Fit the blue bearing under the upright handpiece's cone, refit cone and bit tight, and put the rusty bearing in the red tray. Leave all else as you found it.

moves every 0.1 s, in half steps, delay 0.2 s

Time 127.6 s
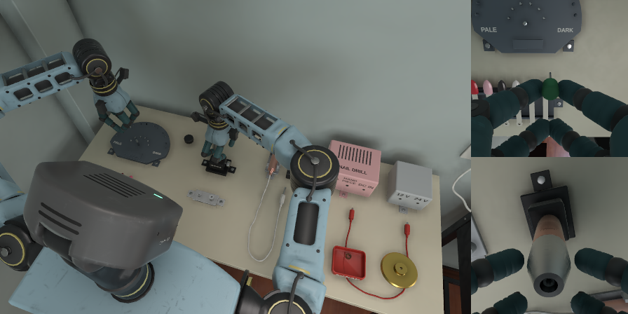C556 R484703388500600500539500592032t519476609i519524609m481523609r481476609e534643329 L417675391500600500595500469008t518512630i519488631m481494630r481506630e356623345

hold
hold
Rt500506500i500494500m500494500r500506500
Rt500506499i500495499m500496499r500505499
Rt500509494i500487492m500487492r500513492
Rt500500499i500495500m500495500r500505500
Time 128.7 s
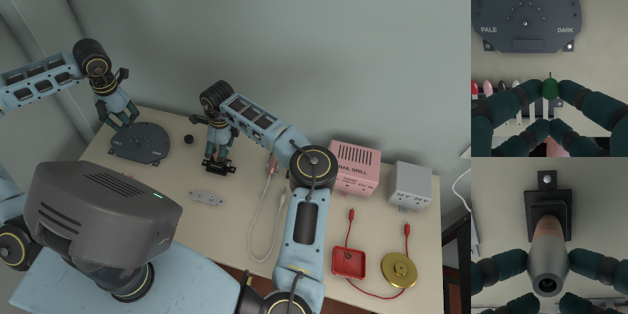C556 R484703388500600500533500594023t519480609i519519609m481514609r481486609e534643329 L417675391500600500595500469008t518512630i519488631m481494630r481506630e356623345

Rt500517485i500475475m500483482r500517482
Rt500518486i500475476m500487490r500513490
Ri500475477m500487491r500513491
Rt500517487
R502496495500508500500i500476478
R501496493500522500500t500516488i500477479m500488489r500512489
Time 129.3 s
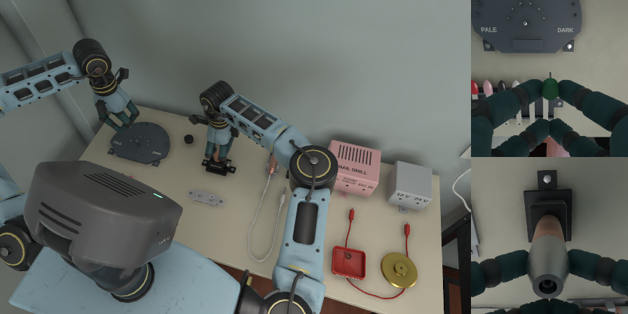C556 R484703388500600500533500594018t519482607i519516608m481505603r481495603e534643329 L417675391500600500595500469008t518512630i519488631m481494630r481506630e356623345

R495496487500562500500t500516489i500477480m500489490r500511490e503490496
R491498482501604502500t500515489i500478481
R486498480501634502500t500515490m500490491r500510491
R482498482500648500500i500478482
R479498486500654500500t500514490m500490492r500510492
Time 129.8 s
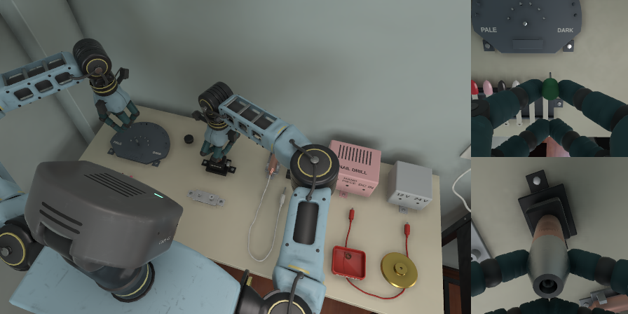C556 R483703386500600500572500569018t519482607i519517608m481505603r481495603e534642329 L418675391500600500595500469008t518512630i519488631m481494630r481506630e356623345

R476498492500656500500i500479482r500509492
R476498497500658500500
R477498503501658502500t500514491i500479483m500491492r500509492
R477498507501658502500
R480498513500658500500
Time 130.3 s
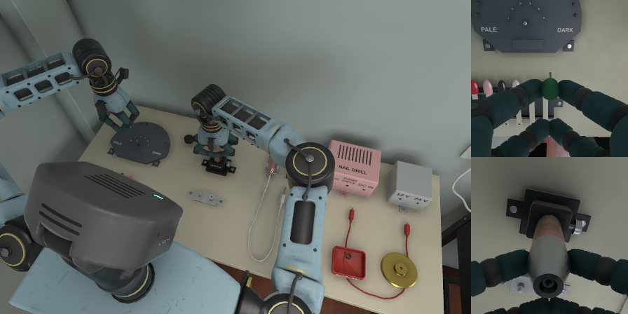C556 R479703385500600500595500470018t519482608i519517608m481505604r481495603e531641330 L417675391500600500595500469008t518512630i519488631m481494630r481506630e356623345

R484498517500658500500i500480484r500509493
R489498519500656500500
R496498522502656499500
R500498522502656499500t500513491m500492493r500508493
R506498524502658499500e472494503
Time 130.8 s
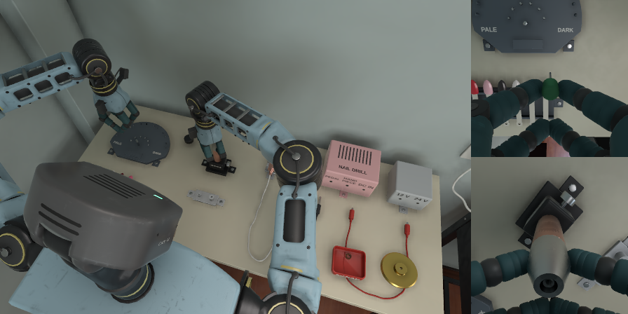C556 R475703389500600499518500402018t519483608i519517608m481505604r481495604e526640331 L417675391500600500595500469008t518512630i519488631m481494630r481506630e356623345

R511498521500654500500e477494503
R513498516500634500500
R514498511500612500500
R513498509502594499500i500480484
R514498506502586499500
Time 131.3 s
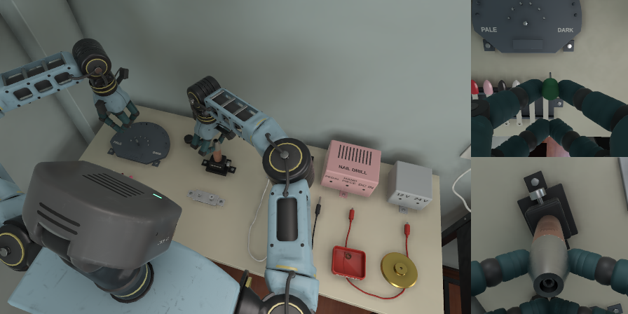C556 R477703393500600500427500431018t519482608i519517608m481505604r481495604e522639331 L417675391500600500595500469008t518512630i519488631m481494630r481506630e356623345

R515498503500584500500
R500498491500482500500t500512492
hold
hold
R502498490
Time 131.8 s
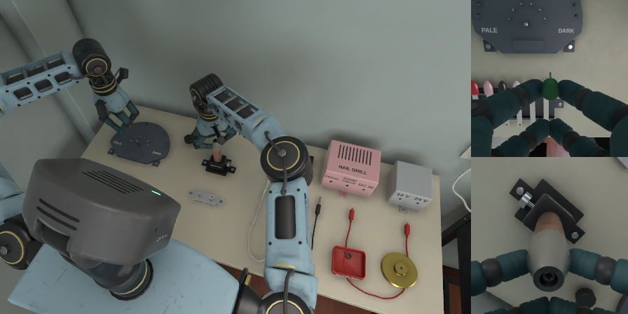C556 R477704394500600500413500451018t518483608i519516609m481505604r481495604e522639331 L417675391500600500595500469008t518512630i519488631m481494630r481506630e356623345

hold
R504496491t500508495i500487491m500495496r500505496
R504488491t500501499i500498498m500499499r500501499
R504474491t500498500i500502500m500502500r500498500
R504446491t500497500i500503500m500503500r500497500
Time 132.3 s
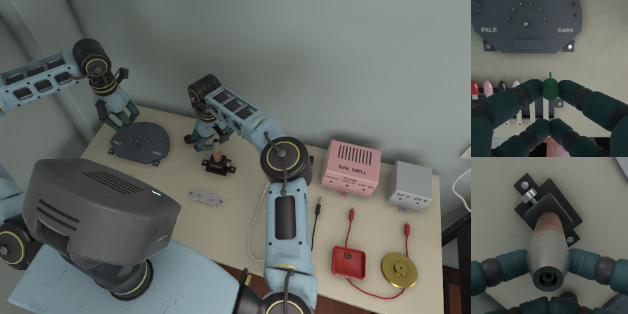C556 R477703394500600500417500445019t519482608i519517609m481505604r481494604e521639331 L417675391500600500595500469008t518512630i519488631m481494630r481506630e356623345

R512420487501488502500t500494501i500506500m500511501r500489501
R529404474501468502500i500506500m500514503r500486503
R554406457500440500500t500498501i500504500m500513504r500487504 L510500497
R584422437500414500500m500509503 L534500496
R608442418500392500500m500505502r500495502 L565500491
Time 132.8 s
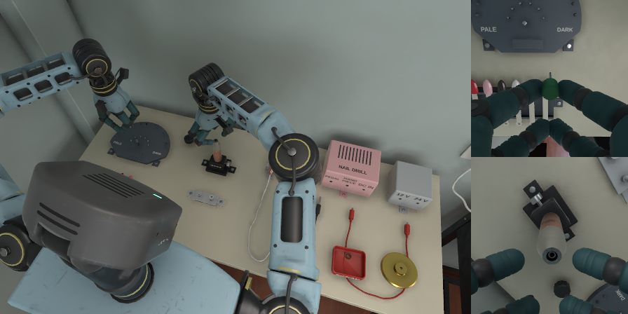C556 R481689391500600501425500433032t519476609i519524609m481519607r481481607e528632329 L418675391500600500595500469008t518512630i519488631m481494630r481506630e357623345

R623458406498378501500 L599500488
R631466400497372499500 L624500484
R632470397497368499500 L638502481t500490496i500516492m500515492r500485492e605462547
R634472398499370498500t500499500 L645504480t500488495i500519490m500518490r500482490e614464543
R635474400499376498500 L647502481t500486494i500522488m500521488r500479488
